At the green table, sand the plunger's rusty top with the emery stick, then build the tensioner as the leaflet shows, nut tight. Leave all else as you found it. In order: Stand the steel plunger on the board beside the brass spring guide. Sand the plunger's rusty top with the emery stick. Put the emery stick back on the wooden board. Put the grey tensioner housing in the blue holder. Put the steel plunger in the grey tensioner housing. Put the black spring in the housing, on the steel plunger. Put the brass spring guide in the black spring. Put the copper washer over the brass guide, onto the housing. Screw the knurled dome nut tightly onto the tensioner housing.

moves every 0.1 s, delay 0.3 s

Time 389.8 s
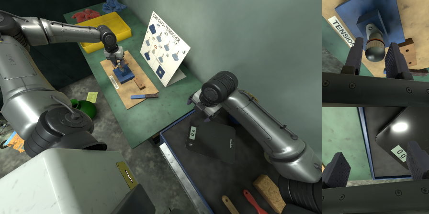C566 R540611296500600500563500423094e586572229 L430630382500600500598500520038e376549331

hold
hold
hold
L500500500500500500484
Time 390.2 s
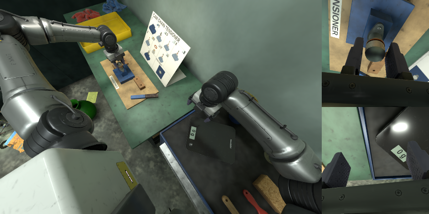C566 R540611296500600500563500423094e586572229 L430630382500600500570500572038e377549331

hold
hold
L500500499499501500500
L500501500499508500500
L500502500500517500500
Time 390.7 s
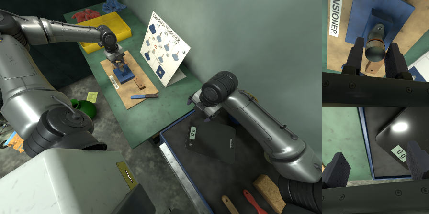C566 R540611296500600500563500423094e586572229 L430630382500600500570500572030e377549331

L500502500500533499500
L500502500500548499504
L501502500500555500500
L501502500500555500500
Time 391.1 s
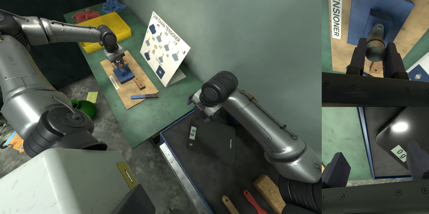C566 R540611296500600500563500423094e586572228 L430630382500600500581500558029e376549331

L501502500500555500500
L501502500500556500500
L501502500500556500500
L501502500500556499500
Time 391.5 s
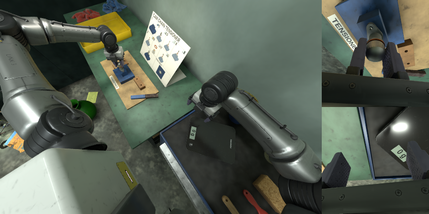C566 R540611296500600500563500423094e586572228 L430630382500600499599500484029e376549331

L501502500501556499500
L501502500501556499500
L501502500500556500500
L501502500500556500500
